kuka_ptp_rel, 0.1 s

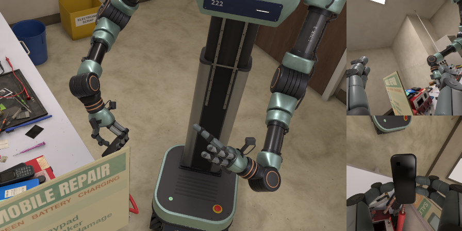R joints -12 34 95 61 -71 -82, 398 -318 134, 19 44 -88, 16 87 47, 40, tips 0 -28 130, 12 29 130, -12 29 131. L joints 20 -8 47 113 -97 -52, 490 -41 359, 0 -86 51, -86 -26 -43, 126, tips 0 82 141, 12 -81 142, -12 -81 143. Torso joints 885. Camera 1167 -58 1112, -70 -7 -71, -19 98 9

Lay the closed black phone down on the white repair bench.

R: PTP_REL {A1 -0.19, A2 0.76, A3 -1.52, A4 -2.25, A5 1.30, A6 0.89}
R: GRIP(25.3)
